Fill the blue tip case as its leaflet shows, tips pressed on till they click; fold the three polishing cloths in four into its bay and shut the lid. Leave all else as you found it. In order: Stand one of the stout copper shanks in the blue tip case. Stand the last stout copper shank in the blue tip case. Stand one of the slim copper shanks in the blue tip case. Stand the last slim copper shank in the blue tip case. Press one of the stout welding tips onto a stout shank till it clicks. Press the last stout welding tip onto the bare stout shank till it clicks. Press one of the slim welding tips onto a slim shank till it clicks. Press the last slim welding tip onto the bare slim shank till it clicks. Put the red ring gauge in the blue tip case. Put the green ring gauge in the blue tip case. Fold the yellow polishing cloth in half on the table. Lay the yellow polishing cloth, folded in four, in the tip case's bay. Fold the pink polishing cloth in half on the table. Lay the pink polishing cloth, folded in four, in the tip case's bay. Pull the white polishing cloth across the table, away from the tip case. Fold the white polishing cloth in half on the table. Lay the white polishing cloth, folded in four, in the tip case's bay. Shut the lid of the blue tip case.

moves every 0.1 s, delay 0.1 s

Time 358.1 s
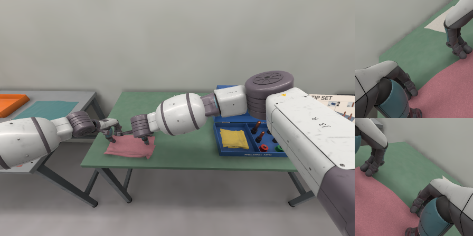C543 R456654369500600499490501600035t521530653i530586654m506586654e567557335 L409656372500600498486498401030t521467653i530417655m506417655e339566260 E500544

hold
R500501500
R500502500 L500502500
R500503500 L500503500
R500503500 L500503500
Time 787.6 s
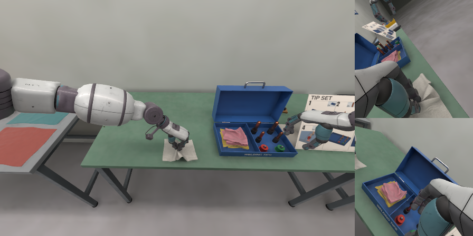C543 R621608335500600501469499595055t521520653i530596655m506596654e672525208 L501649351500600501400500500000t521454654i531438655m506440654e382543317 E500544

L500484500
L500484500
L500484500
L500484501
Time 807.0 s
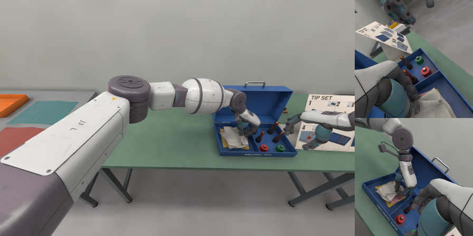C543 R621608335500600501469499595055t521520653i530596655m506596654e672525208 L591645370500600500400500500008t521457652i530430654m506427654e464559334 E500544

Lt500504500i500496500m500494500
Lm500498500
hold
Le499507499
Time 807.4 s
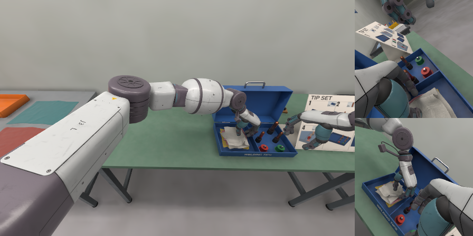C543 R621608335500600501469499595055t521520653i530596655m506596654e672525208 L591645370500600500400500500029t521467653i530417655m506417654e464560334 E500544

L501500500
Le500510499
L502499500e500510498
Le500511498
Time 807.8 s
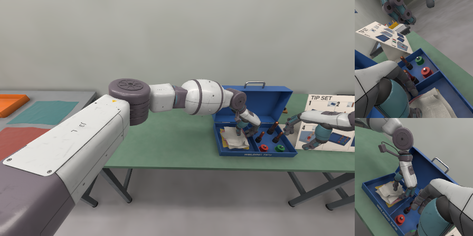C543 R621608335500600501469499595055t521520653i530596655m506596654e672525208 L591645370500600500400500500029t521467653i530418655m506417654e464562333 E500544

hold
L501501500e500509498
Le500511498
L501500500
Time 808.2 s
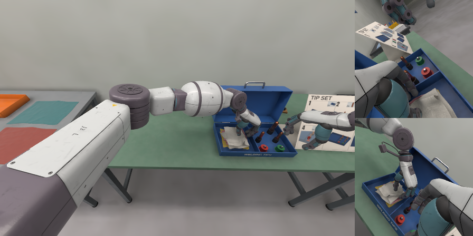C543 R621608335500600501469499595055t521520653i530596655m506596654e672525208 L592645371500600500400500500029t521467653i530418655m506417654e464566332 E500544

L500497501e499506499
L500494500e499507499
L500493499e498507499
L500489500e498503499
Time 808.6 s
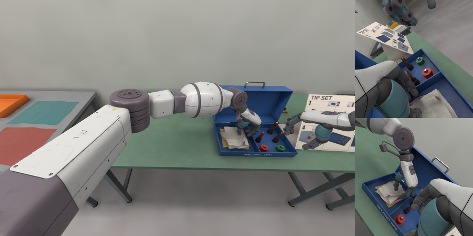C543 R621608335500600501469500595055t521520653i530596655m506596654e672525208 L592643370500600500400500500029t521467653i530418655m506417654e463570332 E500544

L500486500e498500500
L500483500
L500482500
L499477501
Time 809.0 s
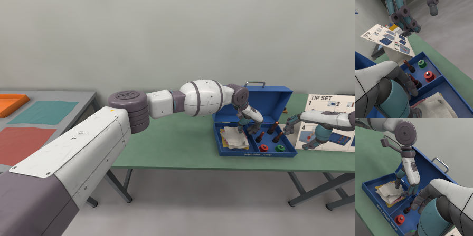C543 R621608335500600501469500595055t521520653i530596655m506596654e672525208 L592638370500600500400500500029t521467653i530418655m506417654e462570332 E500544

L497476499
L495476497
L494475496e491484504
L494476495e491483504
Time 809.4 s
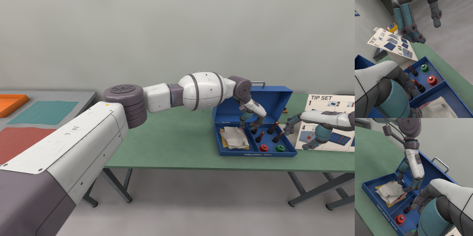C543 R621608335500600501469499595055t521520653i530596655m506596654e672525208 L591628370500600500400500500029t521467653i530418655m506417654e460565333 E500544

L494479495
L495484495
L497489497
L500494498
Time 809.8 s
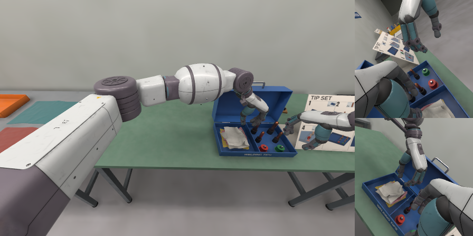C543 R621608335500600501469499595055t521520653i530596655m506596654e672525208 L588620368500600500400500500029t521467653i530418655m506417654e456559335 E500544

hold
hold
hold
R499500501t500498500i500502499m500502500 L494500500
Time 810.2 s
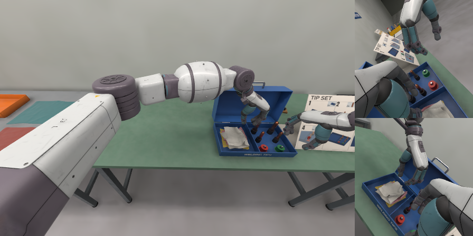C543 R620608335500600501469500595055t521520653i530596655m506596654e672525208 L588618368500600500400500500029t521467653i530418655m506417654e456559335 E500544

R498500501499500500500t500495500i500506499m500506500 L487500500
R497500502t500491500i500509500m500509500 L478500501499498500500
R496500504t500489500i500511500m500511500 L470499500499496500500e469496502
R493500506500501500500t500489500i500511500m500511500 L461499499500494500500e458492501
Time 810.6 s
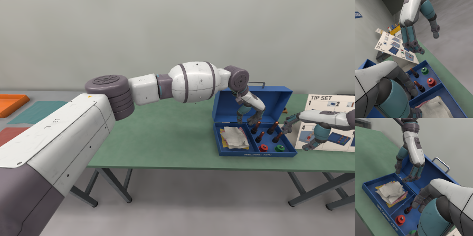C543 R620608336500600500469500595069t521514653i530603655m506603654e672526209 L582618367500600500400500498029t521467653i530418655m506417654e450559335 E500544

R489501508t500491500i500508500m500509500 L454498498500493500500e451492499
R485502512500502500500i500505500 L449497497499491500500e449493496
R481505516500503500500 L449498497499490500500e448493493
R477506520500504500500 L453498497500490500500
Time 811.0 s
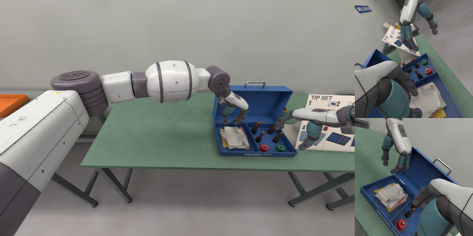C543 R615608340500600500471500596089t521503653i530613655m505613654e673530214 L562617366500600500401500486029t521467653i530418655m506417654e431555334 E500544

R475507522500505500500 L456500497499490501500
R473508524500506499500 L461501497499491501500
R472508524500506499500 L464501498499491500500e466495490
R472509524500505500500 L466502497499491500500
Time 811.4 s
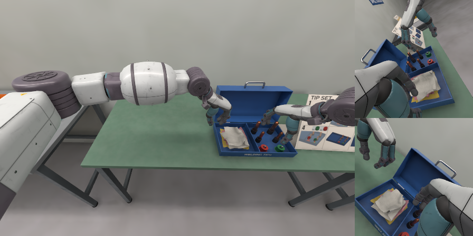C543 R604612349500600499479501598090t521503653i530613655m505613654e673541226 L544617365500600500404500472029t521467653i530418655m506417654e411554330 E500544

R473509523500505500500 L466502498500490501500
R475510521500505499500 L467503497500490501500
R478511520500505499500 L469503497500491500500
R480512519500505499500 L473503498500492500500e476499488
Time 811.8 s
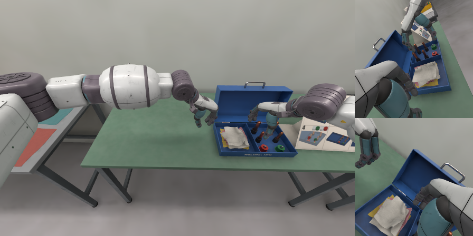C543 R593615358499600499486501599090t521503653i530613655m505613654e670555241 L530618363500600500409500458029t521467653i530418655m506417654e398553325 E500544

R480513518500505500500 L478503498500493500500e480497490
R481515518500506500500 L484502499500495500500
R483518517500506499500e487520526 L490503499499497501500
R484519516500505499500 L496501500
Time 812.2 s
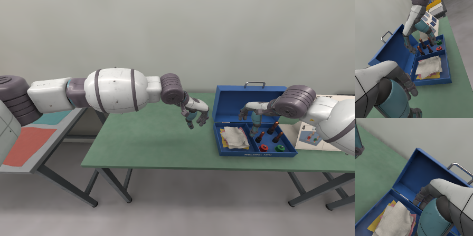C543 R584623367500600498495502600090t521503653i530613655m505613654e664567256 L521619363500600500413500450029t521467653i530418655m506417654e388553320 E500544

R486520515500505500500
R488521511499504500500 L500501499
R491519508500503500500
R494518504
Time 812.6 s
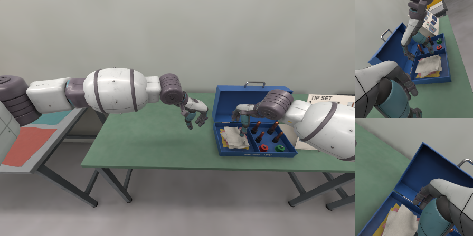C543 R578631372499600497501503600090t521503653i530613655m505613654e659574263 L521619362500600499413499450029t521467653i530418655m506417654e388552320 E500544

R497519502501501499500
R498519502500501499500 L500500500
R498519501500501500500
R499516501
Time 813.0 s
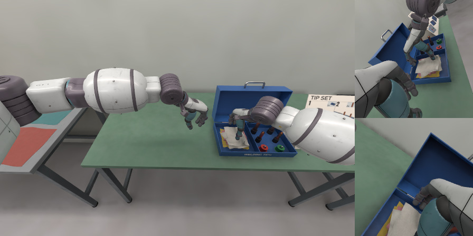C543 R577639373500600497503503600090t521503653i530613655m505613654e657578264 L521619363500600499413499450029t521467653i530418655m506417654e388552320 E500544

R500513500
R500509500
R500506500
R500503500
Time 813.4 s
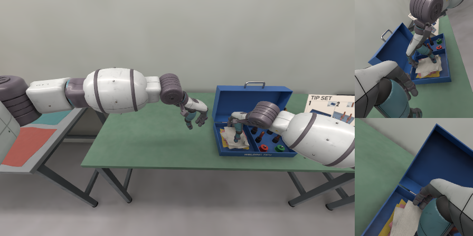C543 R577643373500600497503503600090t521503653i530613655m505613654e656580264 L521619363500600499413499450029t521467653i530418655m506417654e388552320 E500544

hold
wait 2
R500501500
R499503500500501500500
R499506500
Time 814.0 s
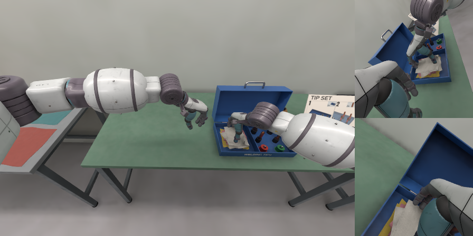C543 R577644373500600497503503600090t521503653i530613655m505613654e656580264 L521619363500600499413499450029t521467653i530418655m506417654e388552320 E500544

R500506500
R500506500
R499505500
R499505500
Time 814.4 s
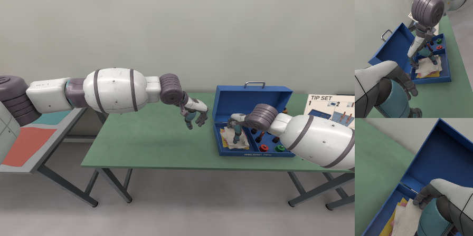C543 R577646373500600497504503600090t521503653i530613655m505613654e656581264 L521619363500600499413499450029t521467653i530418655m506417654e388552320 E500544

R500504501
R500504500
R500504500
R499503499500499500500
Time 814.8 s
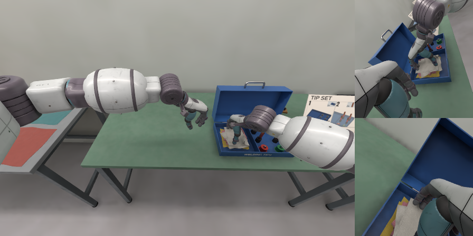C543 R577648373500600497504503600090t521503653i530613655m505613654e656582264 L521619363500600499413499450029t521467653i530418655m506417654e388552320 E500544

hold
R499500498500499500500
R498500498500498500500
hold
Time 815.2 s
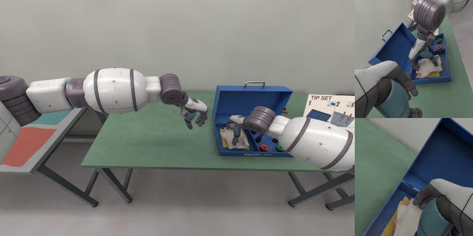C543 R576649373500600497503503600090t521503653i530613655m505613654e656582264 L521619363500600499413499450029t521467653i530418655m506417654e388552320 E500544

R498500499500498500500
R498500499
R497500498500498500500
R497500498500498500500
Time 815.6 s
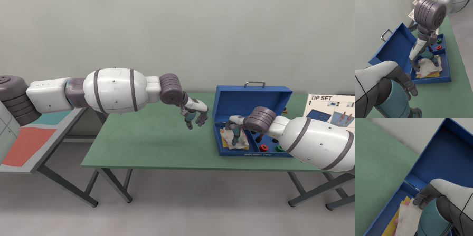C543 R576649372500600497500503600090t521503653i530613655m505613654e656582264 L521619363500600499413499450029t521467653i530418655m506417654e388552320 E500544

R497500498500498500500
R497500498500498500500
R498500499500498500500
R499500499
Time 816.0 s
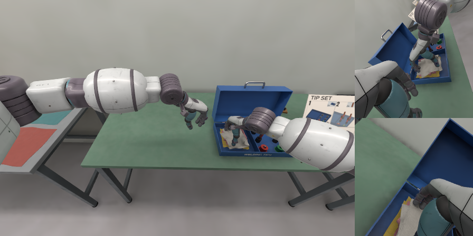C543 R574649372500600497497503600090t521503653i530613655m505613654e656582264 L521619363500600499413499450029t521467653i530418655m506417654e388552320 E500544

hold
hold
hold
R500501500501500500500
R500501500502499500500
